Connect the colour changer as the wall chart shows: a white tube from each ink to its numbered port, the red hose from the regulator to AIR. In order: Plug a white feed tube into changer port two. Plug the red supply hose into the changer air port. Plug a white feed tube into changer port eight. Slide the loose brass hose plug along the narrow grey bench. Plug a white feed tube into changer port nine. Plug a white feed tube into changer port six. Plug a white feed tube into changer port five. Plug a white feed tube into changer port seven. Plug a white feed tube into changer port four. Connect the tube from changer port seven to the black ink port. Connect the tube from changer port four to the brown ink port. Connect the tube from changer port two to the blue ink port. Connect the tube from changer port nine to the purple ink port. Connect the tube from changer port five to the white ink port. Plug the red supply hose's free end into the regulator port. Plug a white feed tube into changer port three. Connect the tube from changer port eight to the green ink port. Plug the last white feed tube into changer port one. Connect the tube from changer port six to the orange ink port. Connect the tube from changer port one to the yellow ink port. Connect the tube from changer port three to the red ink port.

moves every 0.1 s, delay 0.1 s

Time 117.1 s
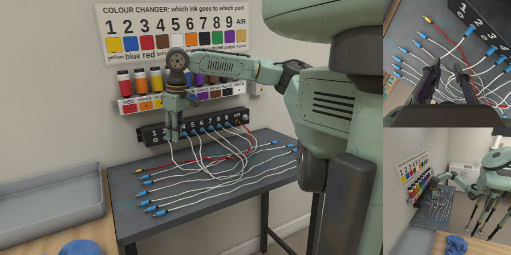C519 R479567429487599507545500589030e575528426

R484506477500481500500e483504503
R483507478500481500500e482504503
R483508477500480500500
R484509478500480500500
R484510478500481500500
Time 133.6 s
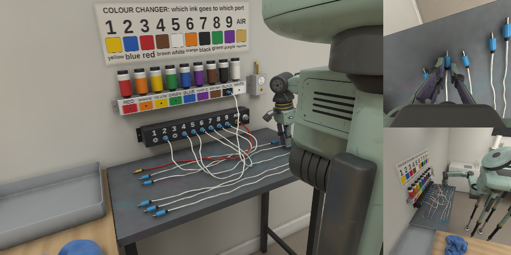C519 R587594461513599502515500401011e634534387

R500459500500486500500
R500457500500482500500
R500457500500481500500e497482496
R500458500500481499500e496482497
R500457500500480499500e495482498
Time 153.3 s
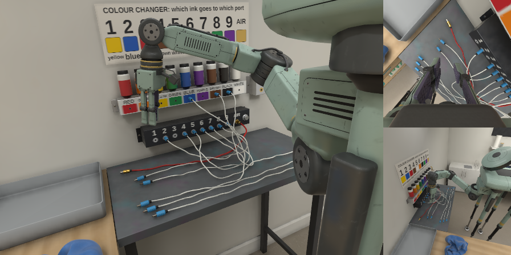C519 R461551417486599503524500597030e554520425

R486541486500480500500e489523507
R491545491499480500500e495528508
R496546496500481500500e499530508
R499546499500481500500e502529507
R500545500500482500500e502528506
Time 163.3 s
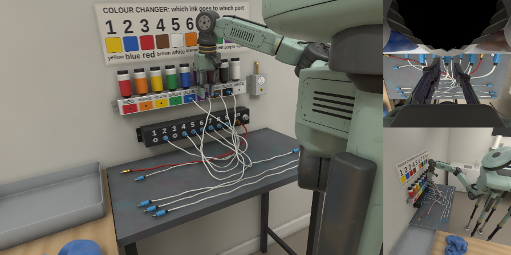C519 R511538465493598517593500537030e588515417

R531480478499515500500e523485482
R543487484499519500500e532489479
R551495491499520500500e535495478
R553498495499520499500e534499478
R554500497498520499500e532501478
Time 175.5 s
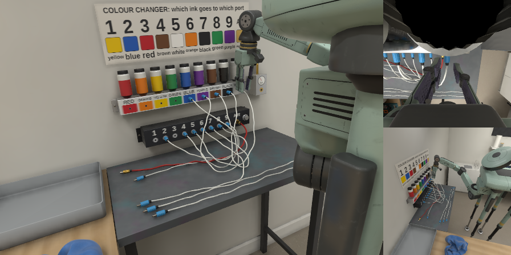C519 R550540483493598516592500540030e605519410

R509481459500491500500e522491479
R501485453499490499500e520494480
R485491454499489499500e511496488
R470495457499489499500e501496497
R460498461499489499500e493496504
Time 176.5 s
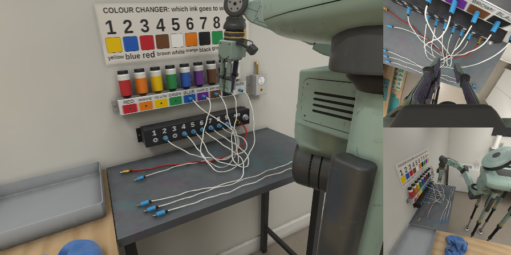C519 R526532443490599513571498571030e608513405

R454501469499489499500e472491513
R451502472499488500500e468492514
R448504477499488500500e463493515
R448505483500489500500e459494514
R447506489500489500500e455498516
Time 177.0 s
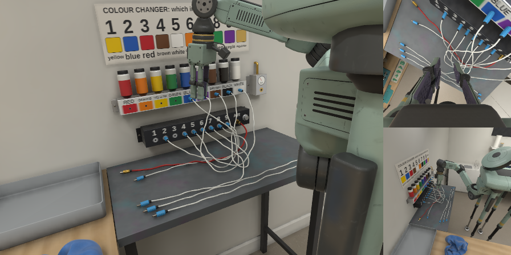C519 R498533428489599510553497585030e588507413

R445508493500488500500e449509521
R445509496500489500500e447512519
R444510497500489500500e447509513
R446509498501489500500e450504506
R446508498501489500500e450503502
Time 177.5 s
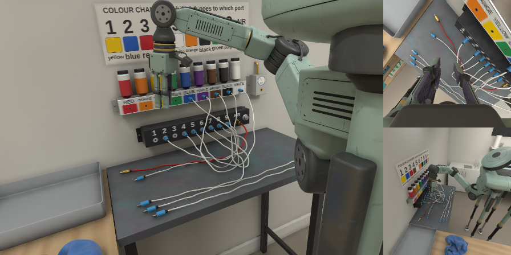C519 R472537426489599507537497593030e566510420

R444509498501488500500e449505499
R445512499501488500500e450508497
R449519500501489501500e455511497
R455528503501489501500e462515498
R465539506501489500500e473520501
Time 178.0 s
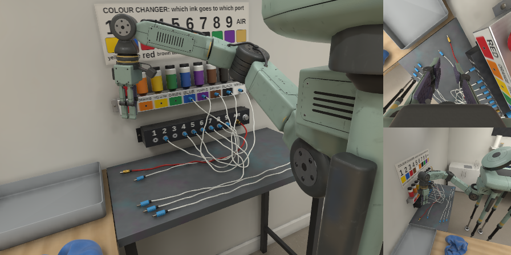C519 R445544425489599505517497599030e539513420

R476548508501489500500
R487553509501489500500
R494554510501489501500e503528511
R497553510501489501500e505528511
R498551510501490500500e504527509
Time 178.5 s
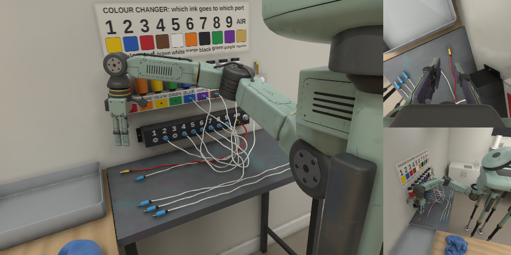C519 R435569429488599504497495600030e530526422

R497544508500491500500e501523506
R498534506500494500500e501517504
R499523504
R500514502
R500507501
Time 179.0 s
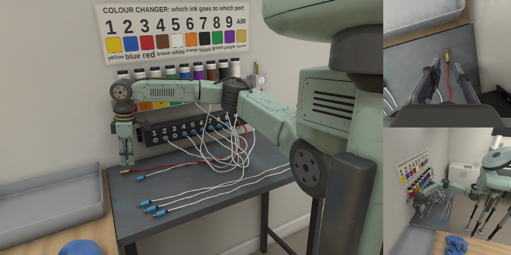C519 R434588432488599503486495599030e531537426

R500502501
hold
R500500500500499500500
R500500500
R500500500500500500500
hold
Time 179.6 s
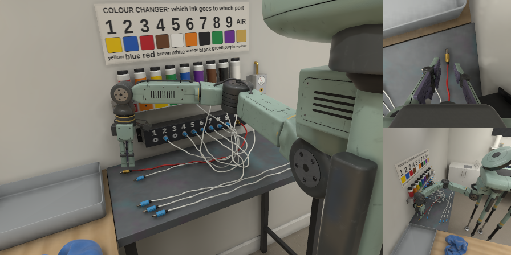C519 R434589433488599503485495599030e531538426

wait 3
R500505501500498500488
R500511501500497500500
R499518501500496500500
R499519501500496500500
R500516501
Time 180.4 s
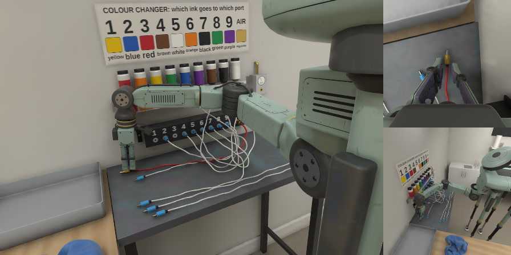C519 R434594433488599503481495598018e531540426

R500512501e502504501
R500506500e501499500
hold
hold
R500502500500500500482
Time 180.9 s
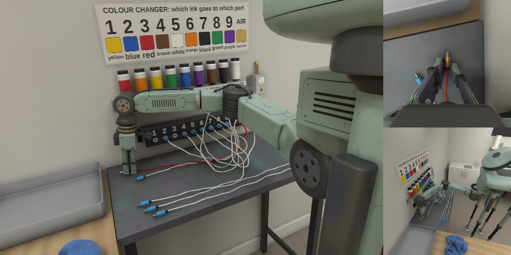C519 R434598433488599503480495598018e532542426

R500502500
hold
hold
hold
hold
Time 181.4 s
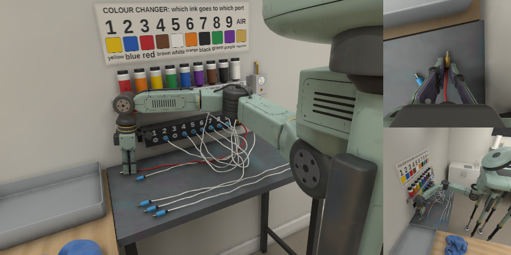C519 R434598433488599502479495598012e532542426

hold
hold
R500495500
R501487498
R507476490
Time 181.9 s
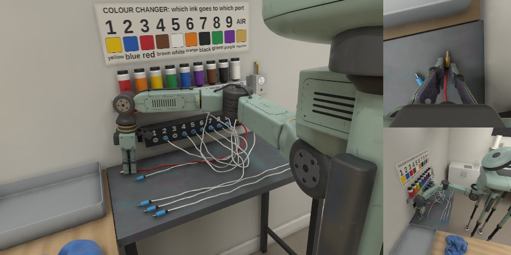C519 R434597433488599503479495598012e532542426

R514471480
R523476468e521484503
R529485459e525487504
R532490454e524488503
R533490452e523489502
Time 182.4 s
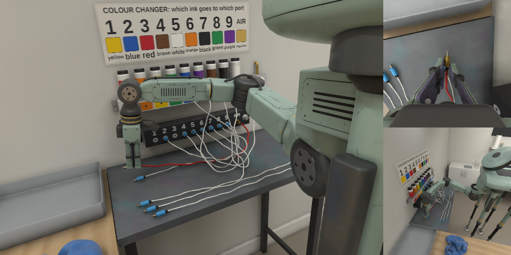C519 R446585416487599504480494598012e543534428

R533491453e520491501
R533491453e517491500
R535489454499501499500e518490500
R537486458499502499500e519489499
R541480467499503499500e525487498
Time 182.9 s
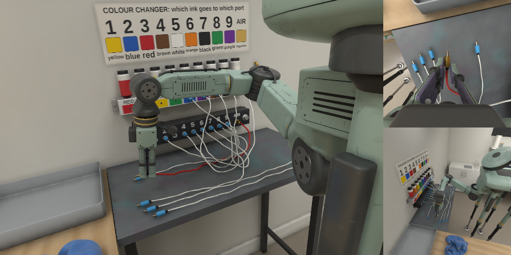C519 R464579392487599504481494598012e553528428

R543474480499504499500e532487497
R544467495499505499500e539488496
R543464506499506499500e543490494
R542462514498508499500e545492492
R541463517499509499500e543493490
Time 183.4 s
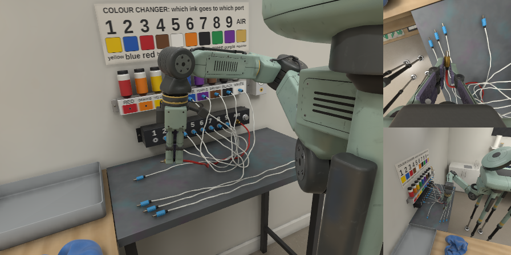C519 R486563390487599504491495599012e573523425

R541463519499511499500e542493488
R543465520499512499500e542496486
R544468521499512499500e542498484
R545472523500513499500e546492476
R547475525500515500500e551488468
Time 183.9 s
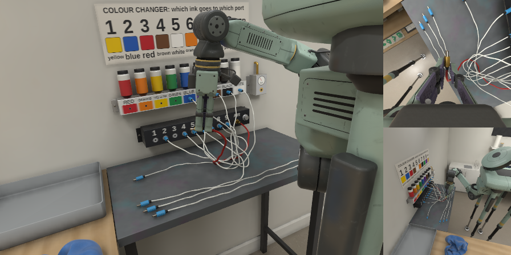C519 R508546400488599505512496599012e596521416

R548478525499515500500e548492467
R550482526499515500500e547492462
R549487527499514499500e542497464
R550490528500515499500e539497461
R550493528500515500500e534498461
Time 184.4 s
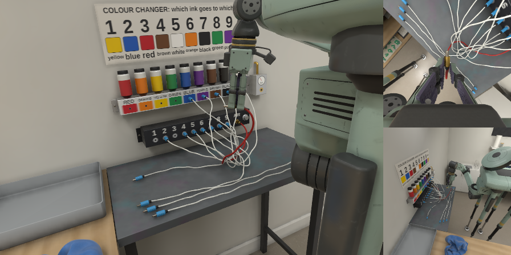C519 R534537413489599507537498593012e620518397

R551495529500515500500e531495458
R551496529500515500500e526495460
R550497529500515500500e520499468
R549496529500515500500e515502476
R549497531500515499500e510494474
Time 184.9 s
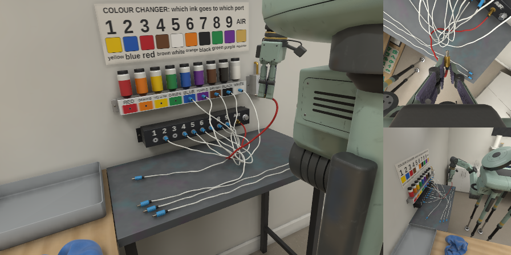C519 R560535428490599509561499579012e633518379

R548497533500514499500e506491478
R544497537501514500500e502494490
R540498542501515500500e499498501
R534500547500515499500e493497512
R526501550501515499500e488496519
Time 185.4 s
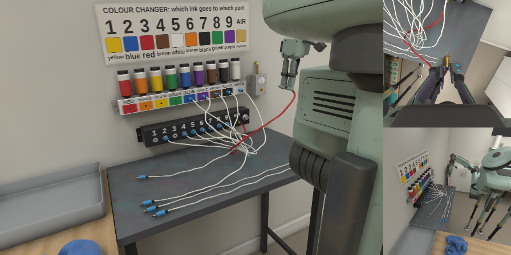C519 R582534448492599510580501561012e633515376

R519502555501515499500e484501530
R511505555501513500500e480503535
R500509557501511500500e475502538
R491513555501508499500e472502538
R483516551502505499500e471504537
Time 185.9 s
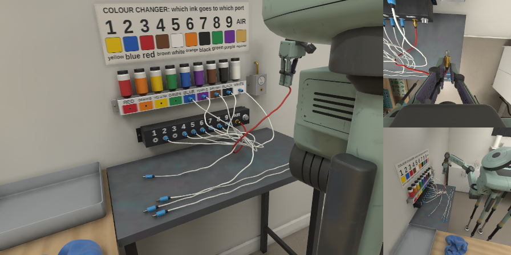C519 R587538476493599511591501542012e622516394

R479520545e473507533
R480520537e477509527
R484516528e482507520
R489510520501500500500
R492504513
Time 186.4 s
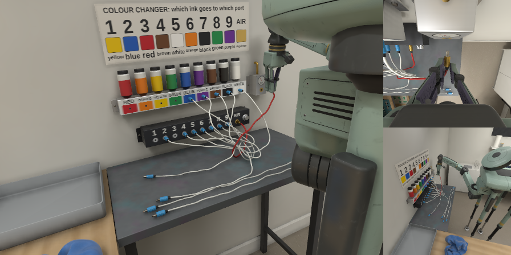C519 R580546493494599512592501540012e611519406

R496501506
R498500502
hold
hold
hold
hold
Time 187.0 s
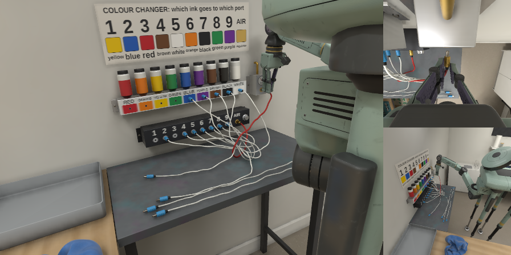C519 R578546495494599513592500540012e609520408

hold
R499501502
R498502504
R497502506
R497501506
R497500506
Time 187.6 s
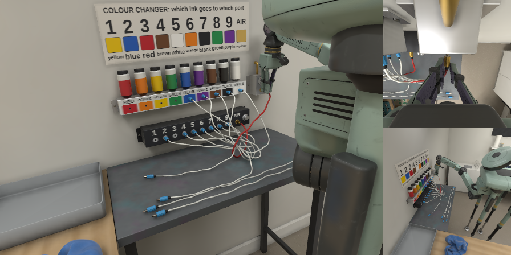C519 R577547497494599513592501540012e607520409

R498500506
hold
hold
hold
R498499506
R496498508
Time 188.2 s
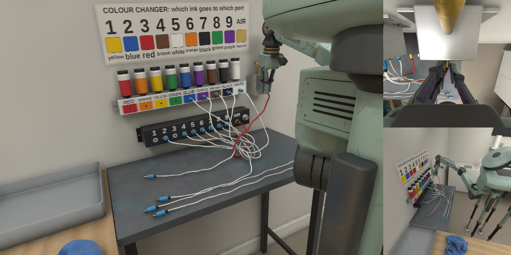C519 R577547498494599512592501540012e605520411

R496498509
R495498511
hold
hold
hold
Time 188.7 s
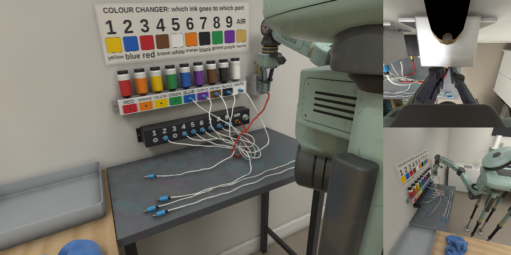C519 R576547499495599510592501540012e602520413

R496500508
R495500510
hold
hold
hold
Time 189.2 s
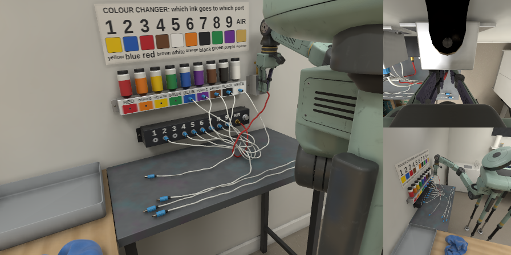C519 R576547500495599510592501540012e601520413

R497500507503500501510
R497500507503500501507
hold
hold
R495501505502500500500
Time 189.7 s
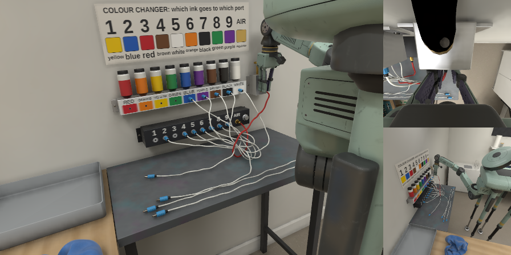C519 R577546501495599511592500540018e601520413

R496501504500500500500
R497501501499500500500
R498500498497500499500
R500500497496500498500
R502499497497500498500
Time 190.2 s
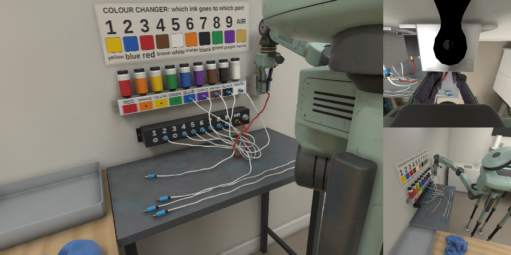C519 R576547500497600507592500540019e599520414

R502499497
hold
hold
hold
R499500500499500500481
hold
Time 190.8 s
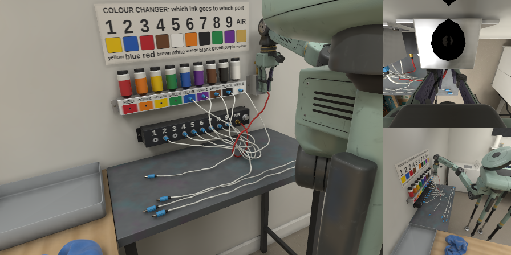C519 R577546499498600505592500540019e598519415

R500500500500500500500
hold
hold
hold
hold
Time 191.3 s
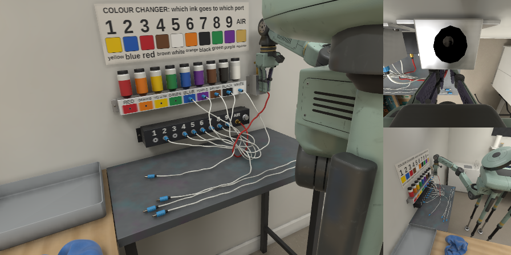C519 R576546499498600505592500540012e598519415

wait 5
R501500500
hold
hold
R500500502
R499500504
R498500506
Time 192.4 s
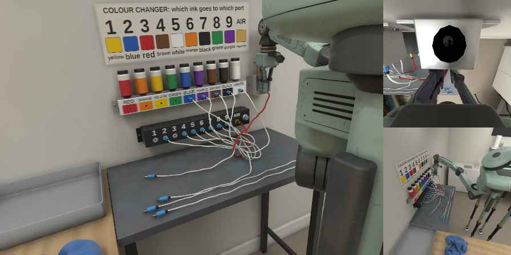C519 R577546499498600504592501540012e597519415

R498500508
hold
hold
hold
R497501509
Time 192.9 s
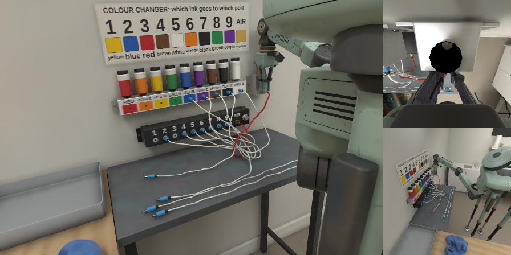C519 R576546500498600503591501540012e595519416

R497500508
hold
hold
hold
R500501503
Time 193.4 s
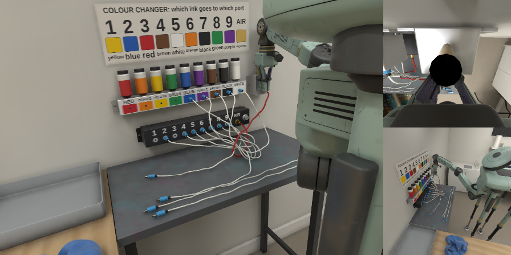C519 R576546500498600502592501540012e593519417

R501501499e513497492
R501501498
hold
R501500499
hold
R501500499500500500510
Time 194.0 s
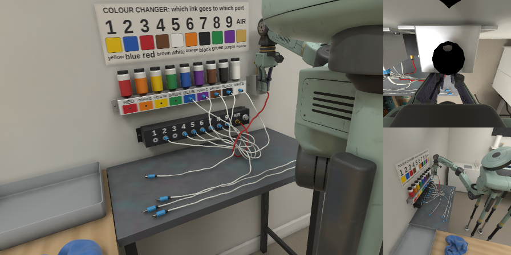C519 R576546500498600505592500540012e597518415

R501500499500500500507
hold
hold
hold
R500500498
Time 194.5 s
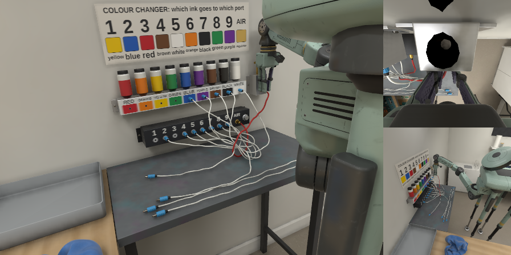C519 R577546500498600505592500540019e597518415

R501500498
hold
hold
R500500500499500500481
hold
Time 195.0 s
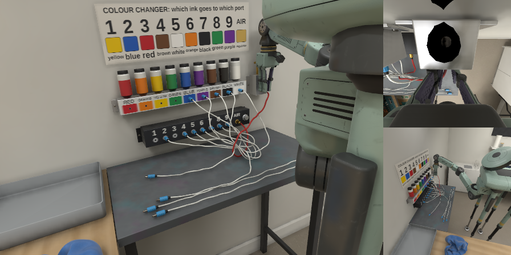C519 R577546499498600505592500540019e598519415

hold
R500500500
hold
hold
hold
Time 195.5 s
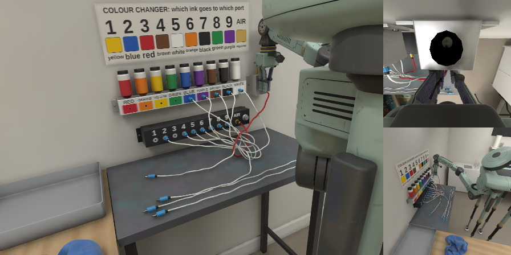C519 R577546499498600504592501540012e597519415

hold
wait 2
R500500501
R499500503
R498500505
R497500507
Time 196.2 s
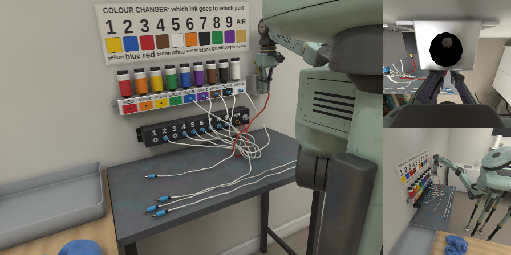C519 R577546499498600503592501540012e596519416

hold
hold
hold
R500501502
R501501499
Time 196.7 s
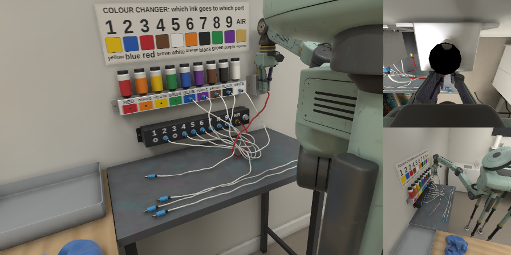C519 R577546499498600502592501540012e595519416

R502501498
R501500498501500500500
hold
hold
R501500499499500500513
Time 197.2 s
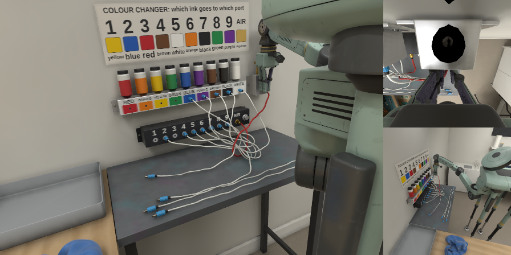C519 R577546499497600505592500540012e598519415

hold
hold
hold
hold
hold
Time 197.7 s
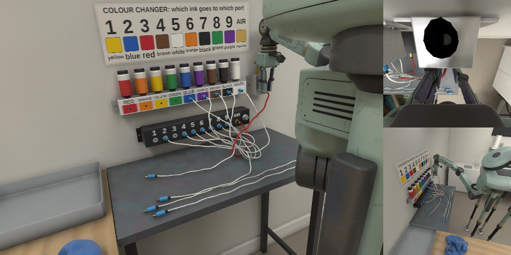C519 R577546499497600504592501540025e598519415

hold
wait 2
R501494497500500500505
R503488492
R505480481501497500500
R504476470501493500500e523487480
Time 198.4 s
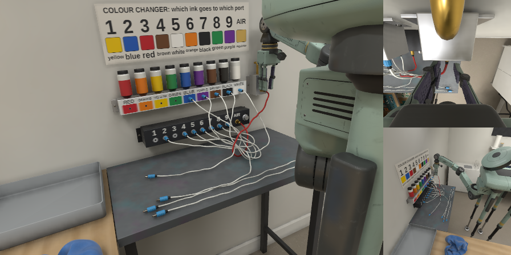C519 R578542495497600505591500541030e600517412

R492479461500490500500e526488476
R475487456500488500500e523492480
R463495456500487500500e519497484
R459498458500486501500e513499489
R458499459499487501500e508499493
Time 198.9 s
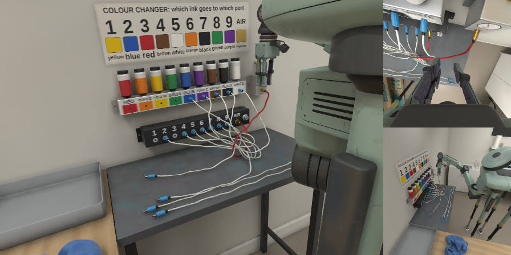C519 R567536476497600506582499557030e611513403

R457500459499487501500e504499496
R457500458499487501500e501499498
R457500458499486501500e499499500
R457499459499487501500e496497502
R457499459499487501500e493497504
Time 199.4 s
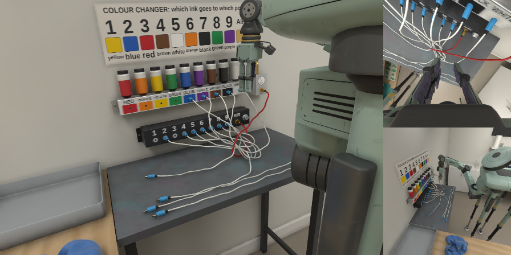C519 R545536455495600505566499575030e613512400

R457500458500487501500e490497506
R456500458500486501500e487496508
R457500458499486501500e484494509
R456499458499487502500e481493510
R457500459499487502500e478493510
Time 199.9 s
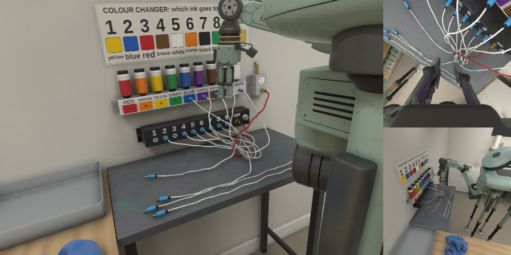C519 R521535432493600504545499589030e605509404

R456499459500487501500e474492511
R456500458500486501500e468498518
R457500458499487501500e464504523
R458500458499487501500e461501519
R458500459500487501500e457501517
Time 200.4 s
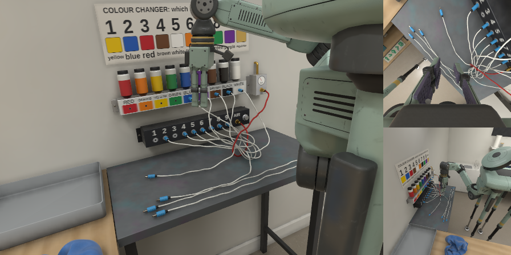C519 R499535411491600502523500597030e588507413

R458499459500487501500e452503517
R457500459499487502500e451500512
R457502460499487502500e449502510
R459505460500487501500e446507509
R463516463500487501500e452509507
